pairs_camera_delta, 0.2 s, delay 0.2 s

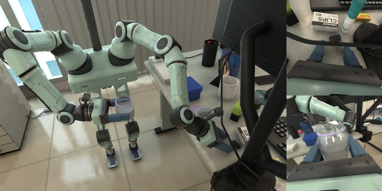R -66 52 706, 100 -9 1, 6 62 -78, 72. L 317 179 699, 83 47 30, -8 63 -77, 52. Camera 619, -7 -78 -63

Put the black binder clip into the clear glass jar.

R: position x=+0 y=+0 z=+0 rotation rx=+0.0 ry=+0.0 rz=-0.1 grip=-10 | L: position x=+5 y=+5 z=-6 rotation rx=-0.4 ry=-5.0 rz=-4.9
